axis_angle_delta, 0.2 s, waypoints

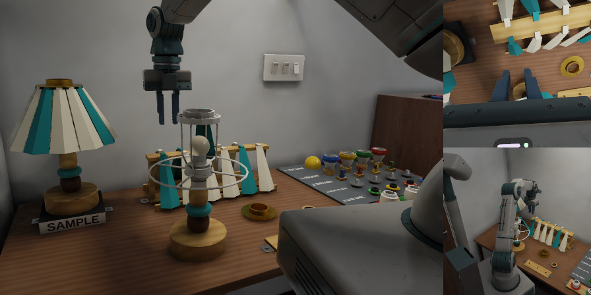R 563 358 1021, 0 -1 -100, 12 -99 1, 22. Base. Camera -206 389 1157, 94 -21 -26, -21 -98 2

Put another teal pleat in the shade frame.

position: 2.9 1.2 -3.0; rotation: 0.00 0.00 1.00 4.5
base: 0.0 0.0 0.0
